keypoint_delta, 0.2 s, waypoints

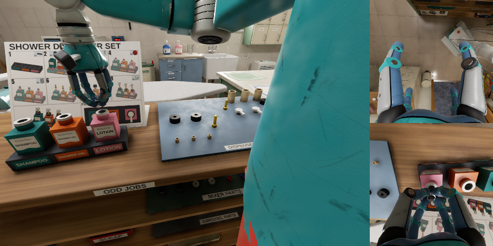R -217 142 345, 0 100 0, -85 0 52, 12, tips 0 -13 123, 13 0 123, 0 12 123, -12 0 123. L -456 -39 -141, 0 100 0, 53 0 85, 126, tips 0 73 123, 73 0 123, 0 -73 123, -73 0 123. Base. Head -58 31. Camera 284, 0 52 86, 100 0 0

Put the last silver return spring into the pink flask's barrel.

R500505501490501505510501493t500505497i493500497m500491496r508500496 L500500500 B500500500
